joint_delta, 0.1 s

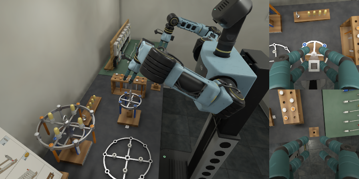R joints 96 117 -76 132 -83 96 -68, 302 -442 351, 20 -2 -98, -10 -100 0, 22, tips 18 -19 131, 19 19 131, -19 19 131, -19 -19 131. L joints 117 8 -107 97 -87 72 -6, 469 -55 326, 37 -3 -93, -9 -100 0, 17, tips 19 17 131, 19 -17 131, -19 -17 131, -19 17 131. Torso joints 752. Base. Camera 328 708 854, 11 -78 -61, -99 -17 4

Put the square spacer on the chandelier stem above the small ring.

R500500500500500500500501t500500500i500500500m500500500r500499500 L486498487506481483504501t500500500i500500500m500518493r500483493 B500500500
